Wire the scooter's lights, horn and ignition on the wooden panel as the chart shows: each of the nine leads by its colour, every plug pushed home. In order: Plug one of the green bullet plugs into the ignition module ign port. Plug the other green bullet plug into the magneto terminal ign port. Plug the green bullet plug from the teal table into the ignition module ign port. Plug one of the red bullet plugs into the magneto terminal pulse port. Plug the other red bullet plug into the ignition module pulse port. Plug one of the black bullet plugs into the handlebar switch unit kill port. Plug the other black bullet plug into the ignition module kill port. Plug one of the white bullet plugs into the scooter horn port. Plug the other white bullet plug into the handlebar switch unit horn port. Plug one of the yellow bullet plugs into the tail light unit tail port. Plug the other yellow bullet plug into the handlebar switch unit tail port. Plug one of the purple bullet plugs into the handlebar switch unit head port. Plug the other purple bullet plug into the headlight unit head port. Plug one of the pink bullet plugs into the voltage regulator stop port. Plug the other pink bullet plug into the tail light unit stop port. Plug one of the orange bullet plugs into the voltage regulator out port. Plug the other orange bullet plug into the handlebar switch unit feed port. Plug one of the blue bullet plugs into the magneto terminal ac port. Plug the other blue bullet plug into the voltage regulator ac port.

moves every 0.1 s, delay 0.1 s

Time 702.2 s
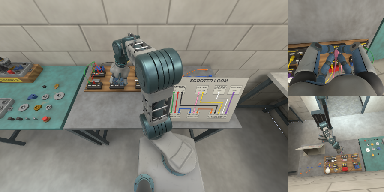C557 R452633367472594518431467564023t500479656i520500656m500520656r480500656e502550295 E502556

R492488532526498499500
R492489536526498498500
R491489541526497498500
R489490546525495497500
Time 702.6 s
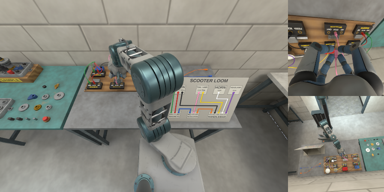C557 R449628383473582550427448545023t500479656i520500656m500520656r480500656e500550292 E502556

R488494553522493495500
R488500558518491493500
R490516556511488492500
R493534548505487492500
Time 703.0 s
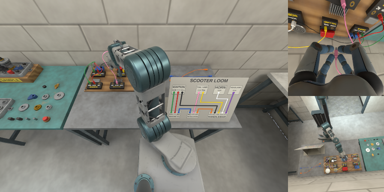C557 R444628406472571565417448522023t500479656i520500656m500520656r480500656e494553306 E502556

R496549531501488493500
R499556516498490495500
R501550505498493498500
R502539502
